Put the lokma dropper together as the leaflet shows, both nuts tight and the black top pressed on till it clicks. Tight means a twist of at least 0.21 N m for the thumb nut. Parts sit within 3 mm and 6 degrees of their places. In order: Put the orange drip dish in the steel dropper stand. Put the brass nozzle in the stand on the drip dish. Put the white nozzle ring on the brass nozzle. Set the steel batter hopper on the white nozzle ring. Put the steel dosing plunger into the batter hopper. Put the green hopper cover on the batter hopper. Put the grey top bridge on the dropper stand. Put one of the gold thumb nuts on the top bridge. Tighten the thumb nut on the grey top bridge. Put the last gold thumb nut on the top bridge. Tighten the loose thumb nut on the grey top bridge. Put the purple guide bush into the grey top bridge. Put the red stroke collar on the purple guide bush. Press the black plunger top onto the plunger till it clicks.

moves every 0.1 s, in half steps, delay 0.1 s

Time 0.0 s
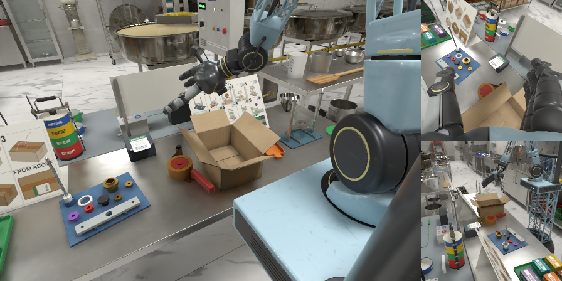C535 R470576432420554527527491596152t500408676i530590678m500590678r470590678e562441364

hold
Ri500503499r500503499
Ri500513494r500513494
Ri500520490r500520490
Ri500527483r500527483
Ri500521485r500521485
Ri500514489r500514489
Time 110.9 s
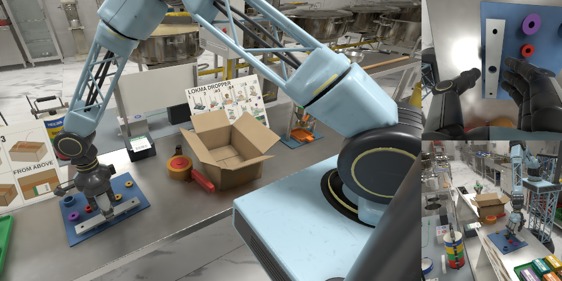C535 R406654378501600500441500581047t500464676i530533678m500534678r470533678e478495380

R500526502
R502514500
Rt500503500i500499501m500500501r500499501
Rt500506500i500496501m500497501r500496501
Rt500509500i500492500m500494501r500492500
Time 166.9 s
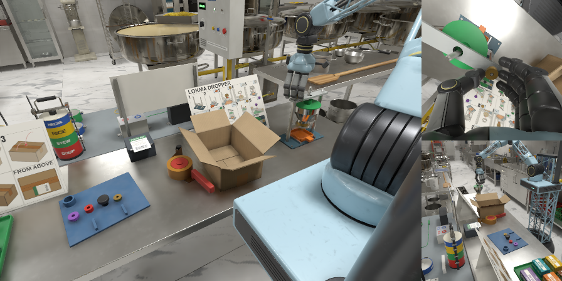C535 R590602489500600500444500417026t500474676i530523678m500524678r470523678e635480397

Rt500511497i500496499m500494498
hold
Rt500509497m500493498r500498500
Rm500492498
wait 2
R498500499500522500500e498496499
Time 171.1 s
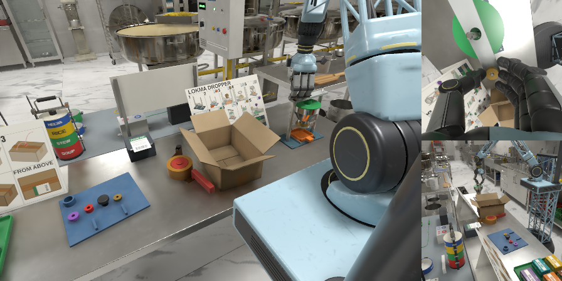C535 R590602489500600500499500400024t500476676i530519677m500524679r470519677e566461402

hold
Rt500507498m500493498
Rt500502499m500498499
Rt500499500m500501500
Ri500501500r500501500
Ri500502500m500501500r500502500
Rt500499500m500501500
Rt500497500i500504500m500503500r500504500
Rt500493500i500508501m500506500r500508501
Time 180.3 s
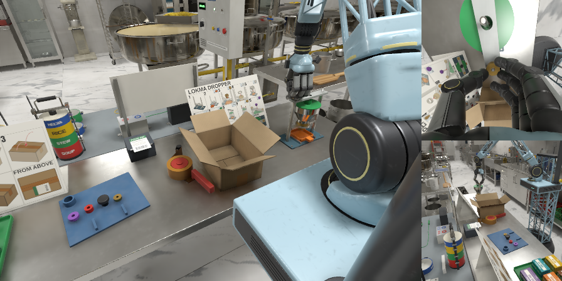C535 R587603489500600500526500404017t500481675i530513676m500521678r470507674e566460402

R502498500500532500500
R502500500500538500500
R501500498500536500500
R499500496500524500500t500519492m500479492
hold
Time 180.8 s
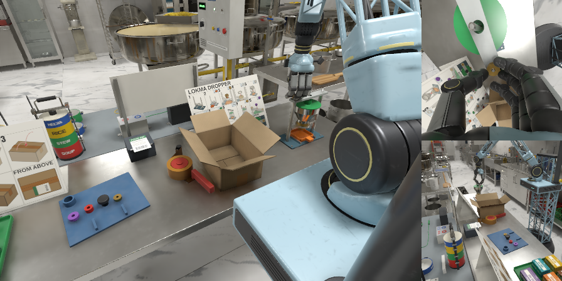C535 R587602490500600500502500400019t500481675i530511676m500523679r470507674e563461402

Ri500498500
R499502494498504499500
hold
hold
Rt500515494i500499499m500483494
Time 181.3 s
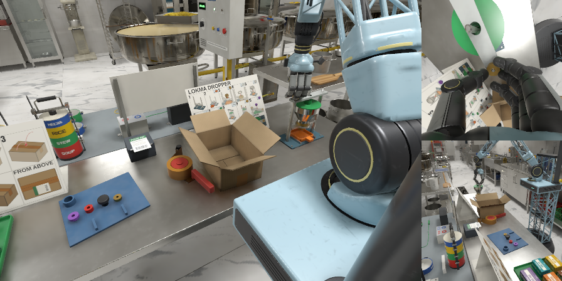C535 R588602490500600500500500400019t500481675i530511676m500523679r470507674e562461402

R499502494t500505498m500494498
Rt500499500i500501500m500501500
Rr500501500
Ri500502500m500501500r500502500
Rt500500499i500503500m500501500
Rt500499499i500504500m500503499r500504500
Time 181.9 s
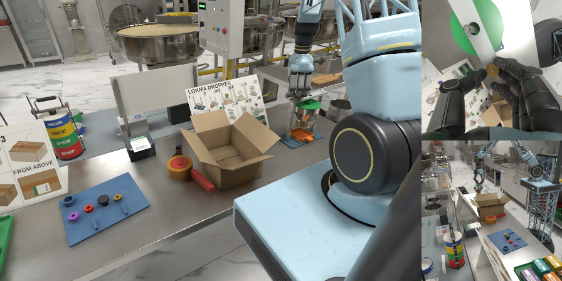C535 R587602489500600500499500400024t500478675i530512676m500525679r470509674e562461402

Rt500494500i500511501m500505500r500511502
Rt500489500i500517501m500507499r500517503
R500500500t500486500i500517501m500507499r500517503
Rt500492500i500510501m500504499r500513502
Rt500498500m500501500
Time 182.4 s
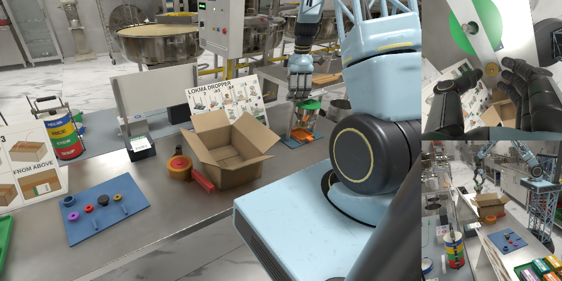C535 R587603489500600499499499400044t500465675i530531677m500533678r470528677e562461402

R500496500t500500501i500502501r500505501
R495480497e507488486
R486466493502496500500
R467468481501474494500
R441482469501450487500
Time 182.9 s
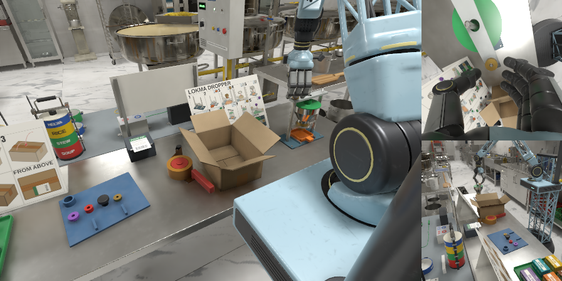C535 R585598488501600500502500400044t500465676i530533678m500533678r470532678e563459400

R415494457504430483500
R400500446508420482500
R395502441510416483500
R393502442512416483500
R395502441515416486500
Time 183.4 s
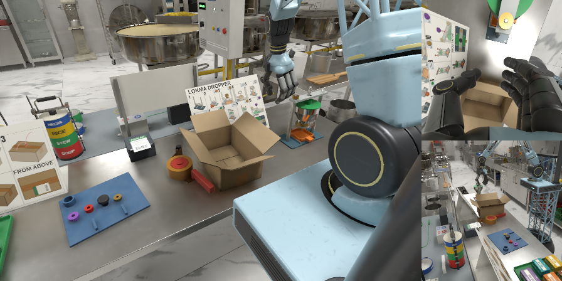C535 R559597475514598514571500430044t500465676i530533678m500533678r470532678e552449381

R397502441518416487500e494472434
R399502442518416491500
R399504442519418495500
R399504442518420500500
R399502442515422502500
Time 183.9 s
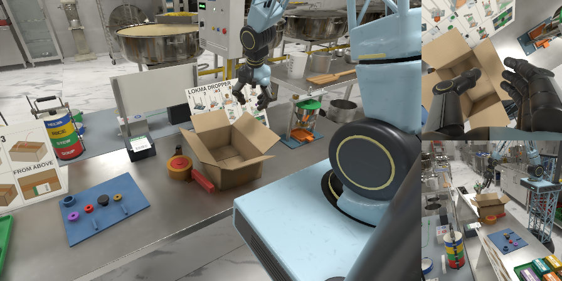C535 R533598461503593536600499493044t500465676i530533678m500533678r470532678e551444368

R409502450507432502500
R419502456502444501500e533498502
R422502459500448502500e531500511
R422502459499450502500e532502521
R423504461499450502500e534506531
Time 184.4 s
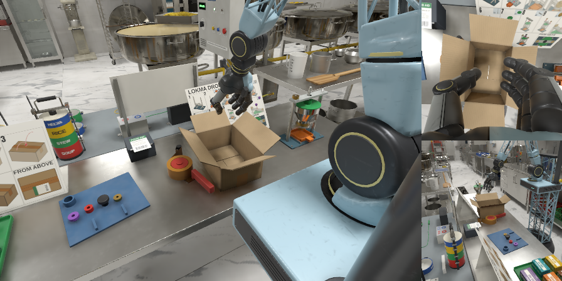C535 R509598449481591537587498549044t500465676i530533678m500533678r470532678e556442363

R419506462497448503500e532510537
R411506458497444503500
R404506452499438502500
R397514451499434502500
R391520449497430503500
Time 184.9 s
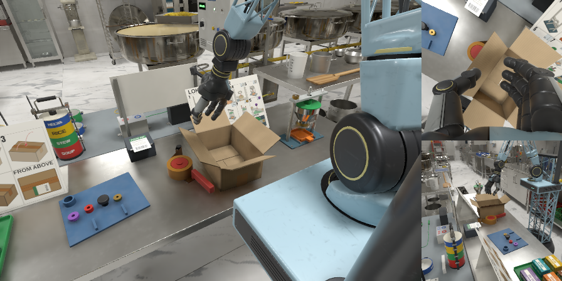C535 R483600435464591520545498589044t500465676i530533678m500533678r470532678e562446376

R386530448496436499500e499550603
R388534447495450495500e470554594
R402536454496472493500e448544566
R425534463498490490500e436532534
R439530468498500490500e432524519
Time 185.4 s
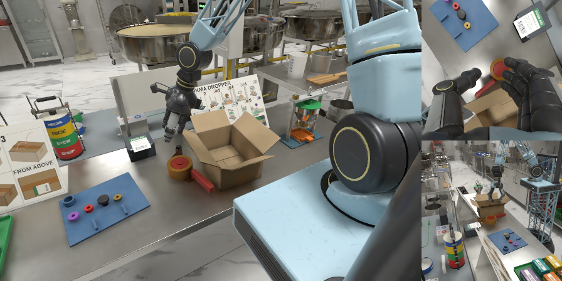C535 R456609422465594503508499600044t500465676i530533678m500533678r470532678e552457395

R439532468497502488500e428526516
R429544464499500486500e417540524
R420554458500500484500e411554532
R418556458500500484500e403558526
R421556462500500484500e398554511
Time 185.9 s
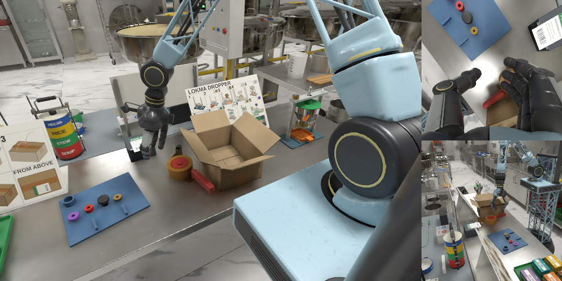C535 R437621413478598502509500600044t500465676i530533678m500533678r470532678e530469402

R420558460500500484500e393558500
R412566454500500484500e385568493
R410570452500500482500e382578490
R413566456500500484500e392580487
R427556462501500485500
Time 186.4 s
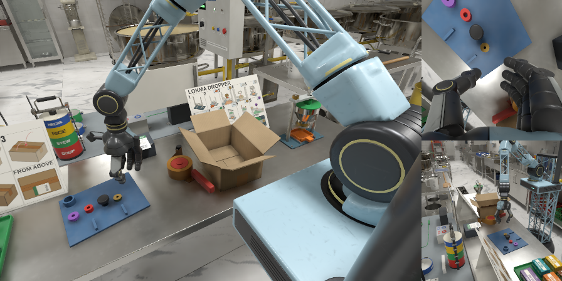C535 R414639401495600500509500600044t500465676i530533678m500533678r470532678e500489402

R453544475500500490500
R474536486501500496500
R488528495
R495520497
R498512500
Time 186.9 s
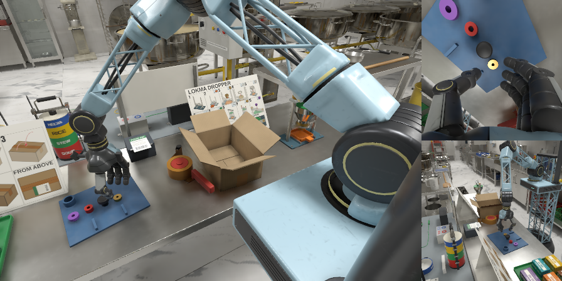C535 R406648398500600500509500600044t500465676i530533678m500533678r470532678e490499400

R500508500
hold
hold
hold
hold
R501518504
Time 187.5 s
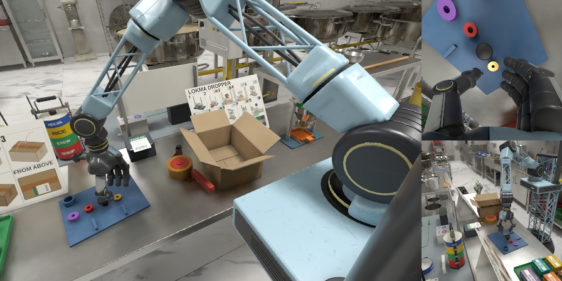C535 R406649398500600500509500600044t500465676i530533678m500533678r470532678e489499400

R501534506500502498500
R501540506e488530511
R499534502
R500530502
R500526500
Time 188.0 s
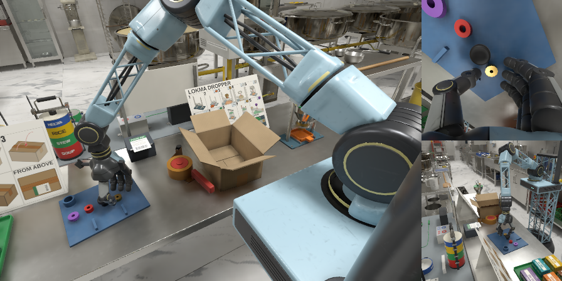C535 R407658399501600500510500600044t500465676i530533678m500533678r470532678e486506402

R500516502
hold
R502504501t500504500i500497500m500496500r500496500
Rt500508500i500493500m500493500r500493500
Rt500511500i500490500m500490500r500490500
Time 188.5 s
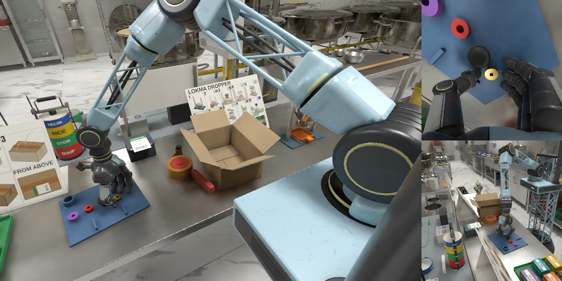C535 R406660399500600500510500600043t500465676i530532678m500531678r470531678e485507402

Rt500513500i500488500m500489500r500489500
Rt500504499i500499500m500499500r500499500
Rt500509497i500497499m500496499r500497499
Rt500512496i500497498m500495498r500496498
Rt500513496
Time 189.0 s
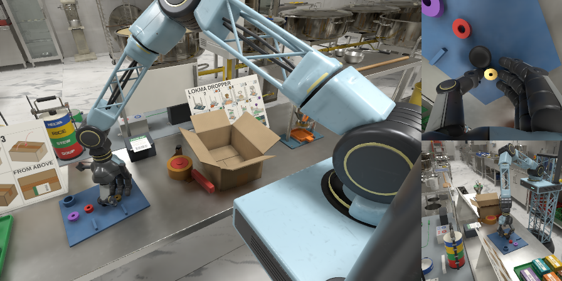C535 R406660398500600499510501600025t500474676i530521677m500522678r470520677e486507402

R502496501t500510497i500497499
R500484502m500494499
R500474502t500507498m500491498r500499500
R500474500i500499500m500489497
R500480500
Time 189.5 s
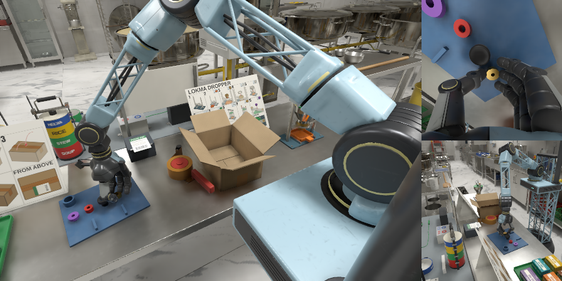C535 R407656399501600500510500600025t500477675i530518676m500525679r470517676e486505401

R500488500
R500492500
hold
hold
hold
R512480505500498500500
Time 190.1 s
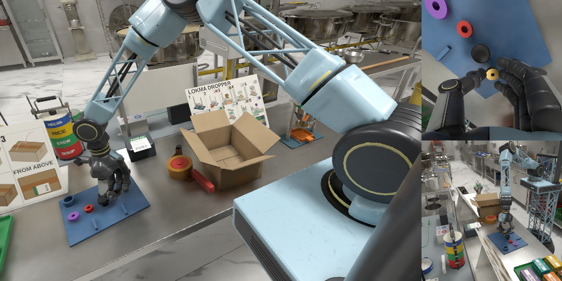C535 R406654399501600500510500600025t500477675i530518676m500525679r470517676e487503401

R523460511500494500500e534470512
R547440523500486500500
R568432535500480500500
R581420544500476500500
R590414546500474500500e602430522
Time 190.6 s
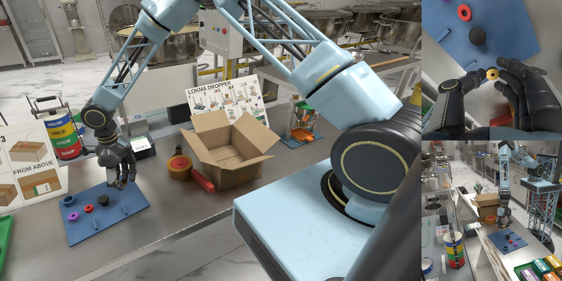C535 R418641404500600501498499600025t500477675i530518676m500525679r470517676e503489404

R592412547500472500500e608432519
R594414549500472498500e610434512
R594416547500472498500e608440504
R594422547500474498500m500488496r500499500e607446500
R594428549500474498500e603450491
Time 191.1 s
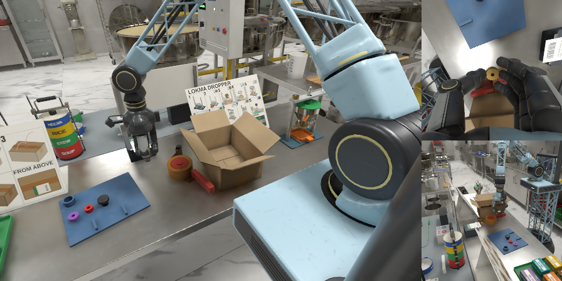C535 R442618416499600502473498596025t500477675i530518676m500525679r470517676e532471406

R595434551500474498500e585442467
R599440552500472498500e566434441
R601444551500470500500e552434427
R604452555502470500500e546444427
R606460556502470500500e540454435
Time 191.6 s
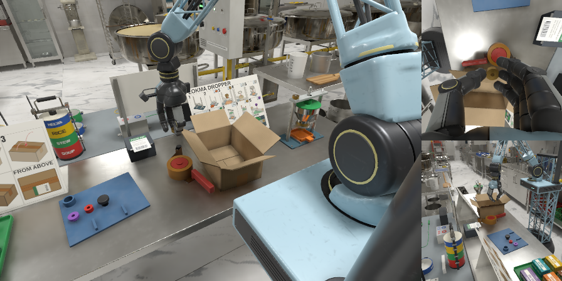C535 R469602429498600502449497586024t500477675i530518676m500524679r470516676e550455390

R606466554500468500500e536464444
R604472553500468498500e542474463
R604478555501468498500
R606484556502468500500
R608488556500468500500
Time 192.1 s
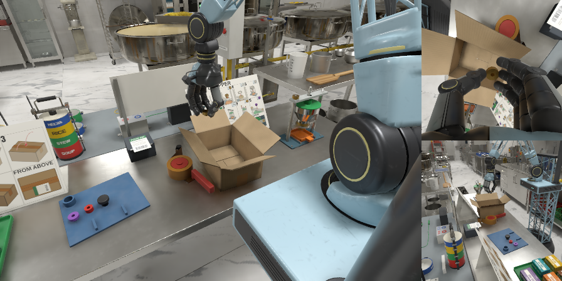C535 R497594444497600503426496567024t500477675i530518676m500524679r470516676e563448381

R610490555500468500500
R611492557500468500500t500505499i500499500m500488496
R613490557502468500500
R616490560502466500500e568508510
R618492562500464500500
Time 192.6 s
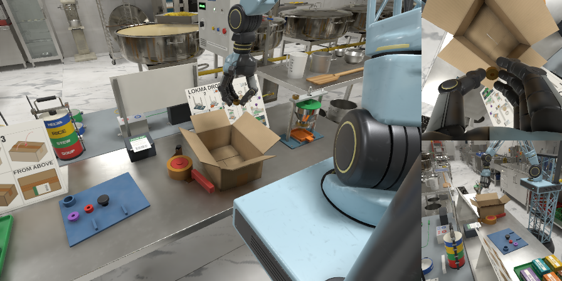C535 R524592457495600502411495545025t500476676i530517676m500524678r470516676e576448381

R622492563500464500500
R621490563500466502500
R620490559500466500500
R620492561500466500500
R621492563500466500500
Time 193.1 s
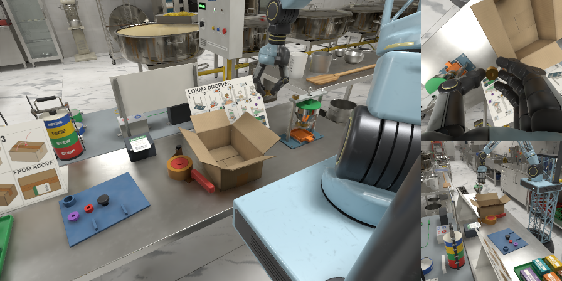C535 R557589473493600500401493514025t500476676i530517676m500523678r470516676e596453385

R620490561502464500500e575536521
R618490562502464501500
R620492561500466502500
R621492563500466500500
R616492562500466500500
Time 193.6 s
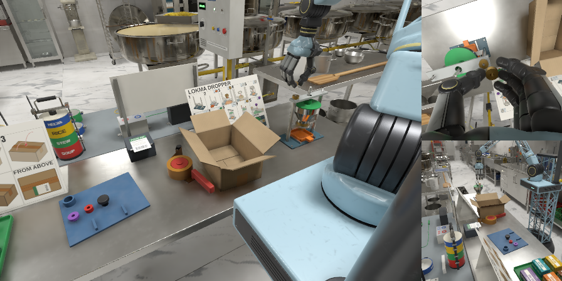C535 R593587490492600498403491478025t500476676i530517676m500523678r470516676e619466392

R616492560500466500500
R611492557500468500500
R604492555500470500500
R583498544502476500500e537550526
R559506531501482498500e528540520
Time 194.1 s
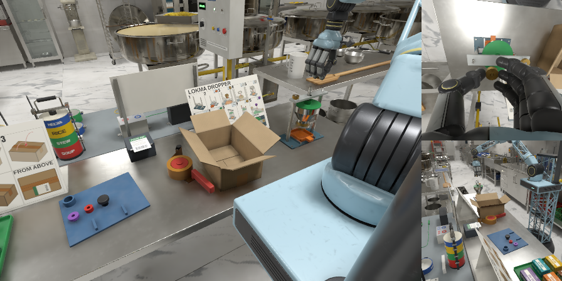C535 R620584504491599494413490452025t500476676i530517676m500523678r470516676e631478399

R531514517501488498500
R513518509
R502516501
R500512500
hold
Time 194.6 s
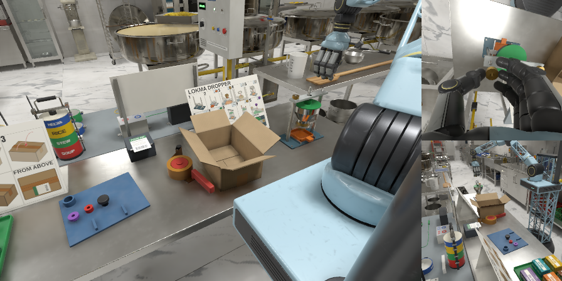C535 R629588509492600494418490444025t500475676i530517676m500523678r470516676e635485402

hold
hold
R500514498501500498500
R498528499503500497500
R498534499503502497500
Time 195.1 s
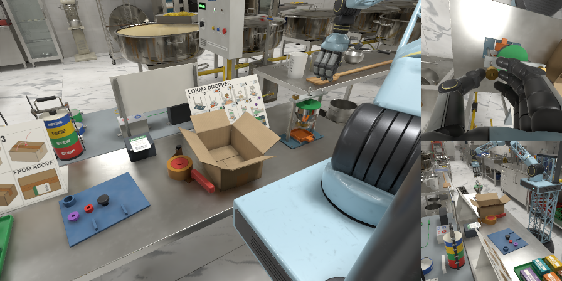C535 R629590508493600495418492444025t500475676i530517676m500523678r470516676e635485402

R498530499505502497500
R498526499
R498520499
R500516498
R500514500
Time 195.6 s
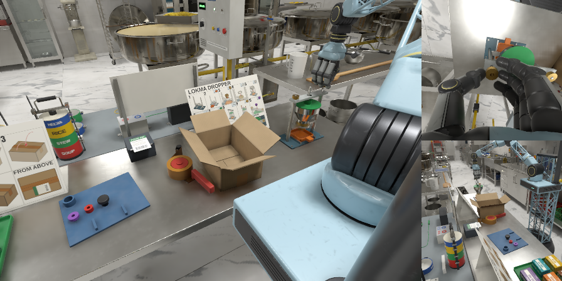C535 R628598508495600498417495444025t500475676i530517676m500523678r470516676e635486403

hold
R500502500
hold
hold
R500504500
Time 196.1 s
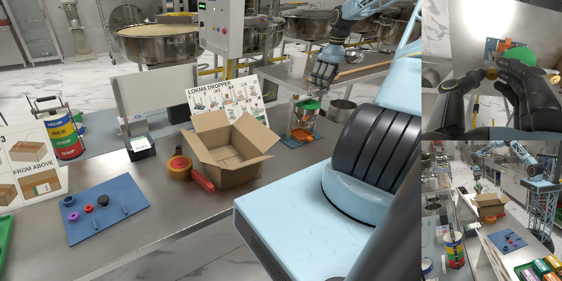C535 R628600508495600498417495444025t500475676i530517676m500523678r470516676e636486403

R500508500
R500510500
R500508500
hold
hold
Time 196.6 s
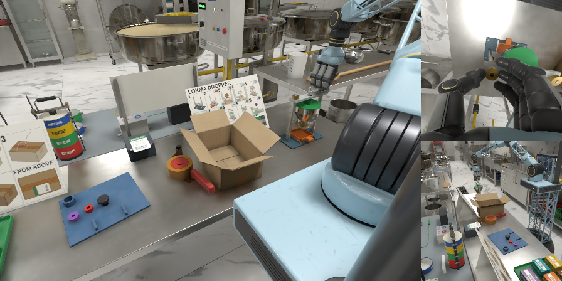C535 R628602508495600498417495444025t500476676i530517676m500523678r470516676e636487404

R502500500t500507498m500488496
hold
R502500500500502500500
R501500498500520500500
R501500498500544500500
R501500498500568500500
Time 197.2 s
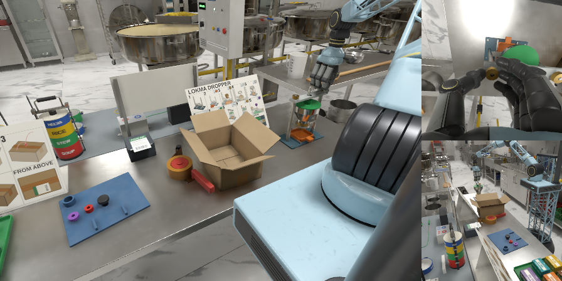C535 R628602508495600498412495453024t500476676i530517676m500524678r470516676e635486404

R501500498500584500500
R501498498500592500500e471474499
R501500498500594500500
R501500498500592500500
R501498496500592500500
